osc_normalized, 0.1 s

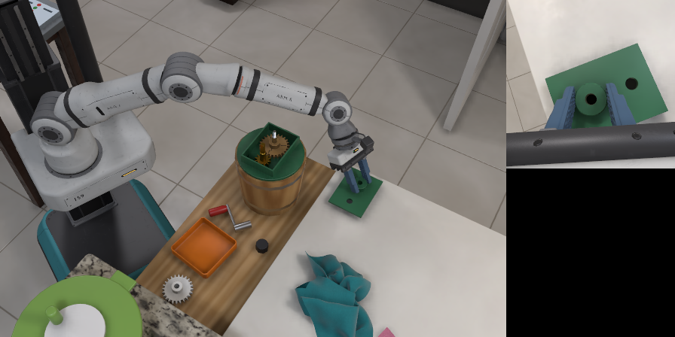R 627 584 96, 52 7 -85, 13 -99 0, 36. Camera 1208 -97 1306, -51 31 -80, 55 84 -2

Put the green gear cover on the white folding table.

[0.001, 0.002, -0.014, 0.000, 0.000, 0.000, 1.00]
